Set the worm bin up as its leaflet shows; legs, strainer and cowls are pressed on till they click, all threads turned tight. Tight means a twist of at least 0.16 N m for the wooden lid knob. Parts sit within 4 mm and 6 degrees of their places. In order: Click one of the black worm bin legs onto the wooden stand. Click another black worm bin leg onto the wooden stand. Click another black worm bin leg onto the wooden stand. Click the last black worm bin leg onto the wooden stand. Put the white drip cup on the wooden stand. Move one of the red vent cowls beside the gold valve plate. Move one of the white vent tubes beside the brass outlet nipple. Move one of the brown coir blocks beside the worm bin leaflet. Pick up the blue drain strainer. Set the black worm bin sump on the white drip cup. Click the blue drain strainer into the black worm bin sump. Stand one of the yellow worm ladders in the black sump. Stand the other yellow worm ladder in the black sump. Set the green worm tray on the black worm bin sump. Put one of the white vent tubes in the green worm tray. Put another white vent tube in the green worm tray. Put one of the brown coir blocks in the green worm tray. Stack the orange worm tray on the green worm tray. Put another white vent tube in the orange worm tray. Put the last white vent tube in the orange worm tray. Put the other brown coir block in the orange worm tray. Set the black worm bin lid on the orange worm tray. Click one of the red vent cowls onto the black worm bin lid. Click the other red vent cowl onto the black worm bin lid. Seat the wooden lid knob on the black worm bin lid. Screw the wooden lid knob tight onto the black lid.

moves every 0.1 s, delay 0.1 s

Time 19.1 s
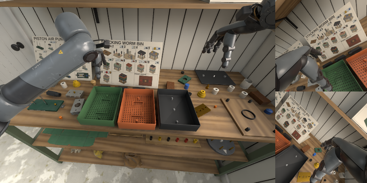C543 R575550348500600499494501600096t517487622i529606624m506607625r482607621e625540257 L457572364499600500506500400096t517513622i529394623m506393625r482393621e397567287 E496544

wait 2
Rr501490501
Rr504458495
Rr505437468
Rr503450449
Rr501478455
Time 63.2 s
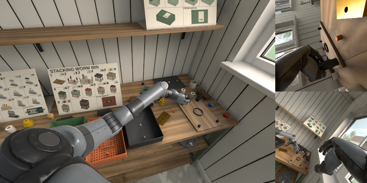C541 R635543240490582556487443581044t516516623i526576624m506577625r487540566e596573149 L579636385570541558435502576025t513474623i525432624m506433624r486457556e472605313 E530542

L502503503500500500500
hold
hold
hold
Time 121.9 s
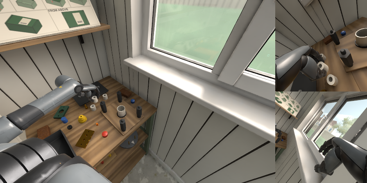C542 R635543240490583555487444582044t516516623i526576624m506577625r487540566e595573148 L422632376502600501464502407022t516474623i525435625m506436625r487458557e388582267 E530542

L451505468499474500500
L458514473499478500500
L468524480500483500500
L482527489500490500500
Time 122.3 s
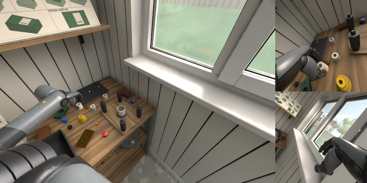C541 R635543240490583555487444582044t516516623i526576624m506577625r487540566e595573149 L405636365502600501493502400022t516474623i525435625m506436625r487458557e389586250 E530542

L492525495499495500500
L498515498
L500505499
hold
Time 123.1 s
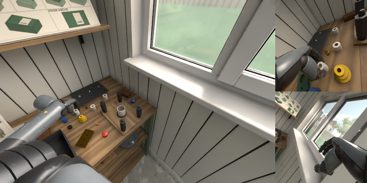C542 R635543240490583555487444582044t516516623i526576624m506577625r487540566e595573148 L402645363502600501500501400022t516474623i525435625m506436625r487458557e391589249 E530542

L500505500
L500505500
L500506500
L500500500
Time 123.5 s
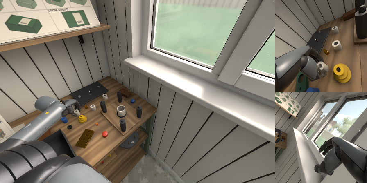C541 R635543240490583555487444582044t516516623i526576624m506577625r487540566e595573149 L402646363502600501500501400022t516474623i525435625m506436625r487458557e392590249 E530542

hold
hold
L500500500
hold
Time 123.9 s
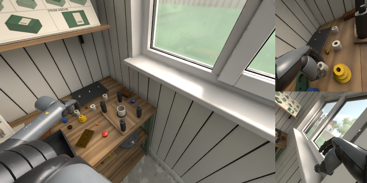C542 R635543240490583555487444582044t516516623i526576624m506577625r487540566e595573148 L402646363502600501500501400022t516474623i525435625m506436625r487458557e391590249 E530542

hold
Lt505474491i499515495m500513494r500499499
L500499500t502489497i499506498m500506498
Lt499500500i500499500m500499500r500501500
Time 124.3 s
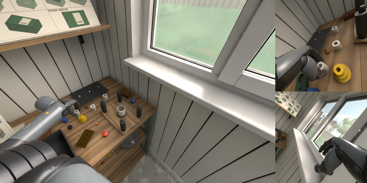C542 R635543240490583555487444582044t516516623i526576624m506577625r487540566e595573148 L402646363502600501500501400023t517475623i525434625m506436625r486457556e391590249 E530542

Lt499501500i500499500r500501501
Lt499501500i500498500m500498500
L500497500t500501500i500498500m500498500
L500486500t500503500i500496500m500495500
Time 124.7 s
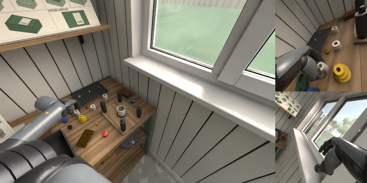C542 R635543240490583555487444582044t516516623i526576624m506577625r487540566e595573148 L402646363502600501500501400027t516477624i525432625m506433625r487458557e391589249 E530542

L501473501t500508500i501491500m500490500r500501504
L504460506500501500500t500512500i501487500m500486500r500501505
L510454514500503500500t500515500i501484500m500484500r500501505
L522467527500505500500t500513500i501487500m500486500r500501505
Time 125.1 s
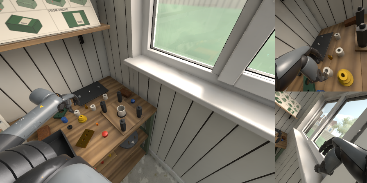C541 R635543240490583555487444582044t516516623i526576624m506577625r487540566e595573149 L404630366502600501498502400053t516488624i527418625m506418625r487459562e388584252 E530542

L534485537499507499500r500501504
L541495541499509499500r500500503
L544498540499510499500e504494549
L546499535500510500500e507493547
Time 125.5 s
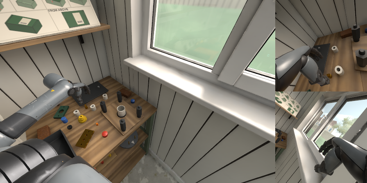C542 R635543240490583555487444582044t516516623i526576624m506577625r487540566e595573148 L421626382503600499485500401070t516497624i527411625m506410625r487460566e389583272 E530542

L548499533500510500500t501500500
L550500531500511499500
L552500530501512499500
L553501528501512500500
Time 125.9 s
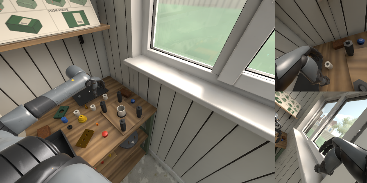C541 R635543240490583555487444582044t516516623i526576624m506577625r487540566e595573149 L442626396503600498470499405070t517497624i527411625m506410625r487460566e395581292 E530542

L554500526501512501500
L555500523501513501500
L555501521502513501500
L551507518502512501500
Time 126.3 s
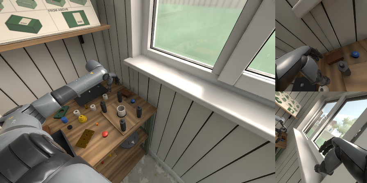C542 R635543240490583555487444582044t516516623i526576624m506577625r487540566e595573148 L464626406501600498453499412070t517497624i527411625m506410625r487460566e408583308 E530542

L543514514502511501500
L530519508502508500500
L516519503501504500500
L507513501
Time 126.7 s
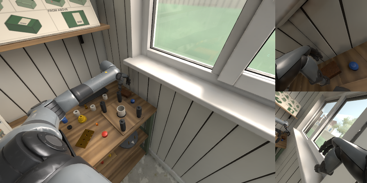C542 R635543240490583555487444582044t516516623i526576624m506577625r487540566e595573148 L477633410500600500443499418070t517497624i527411625m506410625r487460566e418587314 E530542

hold
hold
hold
L498515501t500495500i500504500m500505500
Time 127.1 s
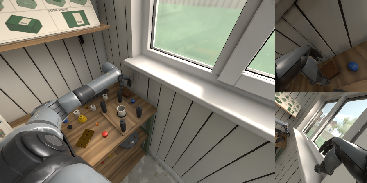C542 R635543240490583555487444582044t516516623i526576624m506577625r487540566e595573148 L478634411500600500443500418070t517497624i527411625m506410625r487460566e419588314 E530542

L495528502501501499500
L496530502t500495500i500504500m500505500
L498523502t500496500i500504500m500505500
L499515501t500496500i500504500m500505500
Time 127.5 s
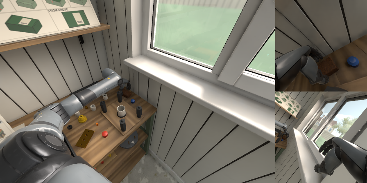C542 R635543240490583555487444582044t516516623i526576624m506577625r487540566e595573148 L477645411501600501442501418059t517491624i527416625m506416625r487460566e421591313 E530542

L500509499t500496500i500504500m500505500
Lt500496500i500504500m500506500
Lt500496500i500505500m500506500
Lt500501500i500505500m500501500
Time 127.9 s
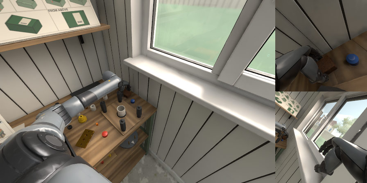C542 R635543240490583555487444582044t516516623i526576624m506577625r487540566e595573149 L476647411501600501442501418050t517488624i526421625m506422625r487460566e421592313 E530542

Li499506500m500499499
Lt500493499i500503499m500505498
Lt501479497i500507498m500511497r500500498
Lt502468493i499512497m500515496r500500497
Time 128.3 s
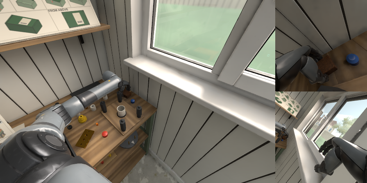C542 R635543240490583555487444582044t516516623i526576624m506577625r487540566e595573148 L476647411500600501442501418047t517487623i526423624m506423624r487460566e421592313 E530542

Lt502467493i499514498m500515496
L500498500i499516497m500517495r500500497
L499486501500499500500r500500497
L494473502499497500500t504468492
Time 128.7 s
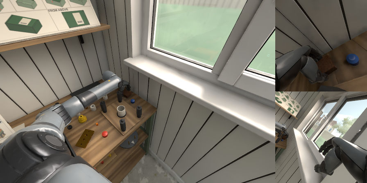C542 R635543240490583555487444582044t516516623i526576624m506577625r487540566e595573148 L476645411500600501443501418046t516486624i526424624m506423624r487460562e421591313 E530542

L480467505497489500500r500500497
L464471508495481500500
L452483510494475499500
L446494510493471499500r500499498
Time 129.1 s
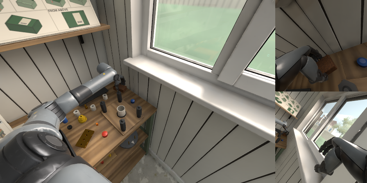C541 R635543240490583555487444582044t516516623i526576624m506577625r487540566e595573149 L462634415502600495465496406046t517486623i526424624m506423624r487460559e416587313 E530542

L444500506493470500500
L444500504494469500500
L445500500495469499500r500499499
L445500497495469499500
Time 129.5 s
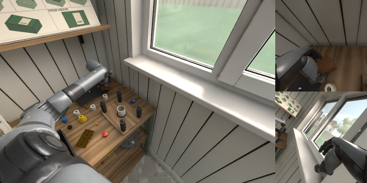C542 R635543240490583555487444582044t516516623i526576624m506577625r487540566e595573148 L439634416508599487510487401046t517486623i526424624m506423624r487458557e412585310 E530542

L445500494495469500500
L445500491496469500500e489494493
L446500487496469500500e488493492
L447500485497469500500
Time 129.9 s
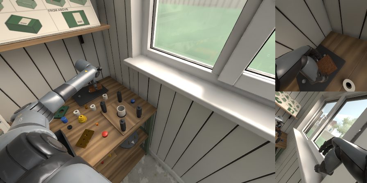C542 R635543240490583555487444582044t516516623i526576624m506577625r487540566e595573148 L415634412515598487553480418046t517486623i526424624m506423624r487458557e408583307 E530542

L449500482497469501500
L449500479497470501500
L451500476497470501500
L452500474497469501500
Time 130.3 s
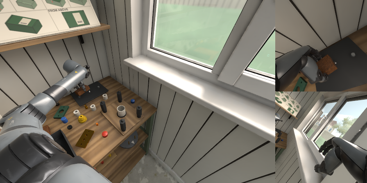C542 R635543240490583555487444582044t516516623i526576624m506577625r487540566e595573148 L393634404520598492584478451046t517486623i526424624m506423624r487458557e404582303 E530542

L454500472497469502500
L455500469497469503500
L458500466497470503500e491497489
L459500463497469504500e491497488
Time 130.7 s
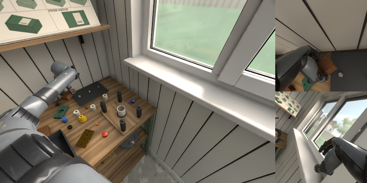C542 R635543240490583555487444582044t516516623i526576624m506577625r487540566e595573148 L374634390520598498598480495046t517486623i526424624m506423624r487458557e400582299 E530542

L462499462497470504500e492499488
L464500460497470505500
L466500458497470506500
L469500456496470506500
